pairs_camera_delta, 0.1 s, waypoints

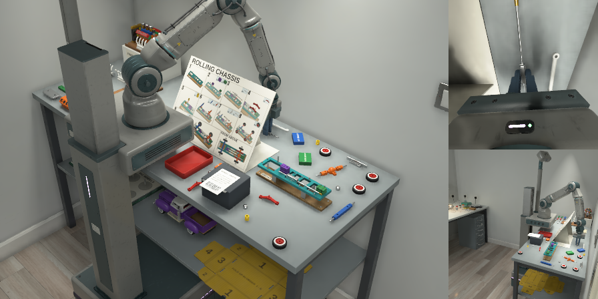R 166 -72 2079, 0 83 56, 64 -43 63, 10. Base. Camera 1134, 0 -82 -57

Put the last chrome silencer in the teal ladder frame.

position x=+6 y=-32 z=-24 rotation rx=+0.0 ry=-0.3 rz=-0.5 grip=-3 | base forward=+0 left=+0 turn_left=-0.1
